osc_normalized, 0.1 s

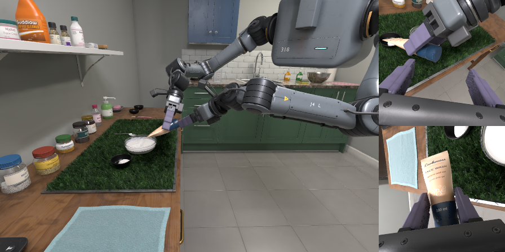R 586 -212 918, 50 34 -79, -29 -79 -53, 46. L 509 -152 959, 21 -82 -53, -95 -29 8, 94. Base. Camera 888 395 1176, -53 -78 -35, -83 56 2

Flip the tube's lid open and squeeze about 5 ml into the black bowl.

[0.008, 0.033, 0.000, 0.004, 0.004, 0.000, 0.14, 0.003, 0.000, -0.002, 0.000, 0.000, 0.000, -1.00, 0.000, 0.000, 0.000]
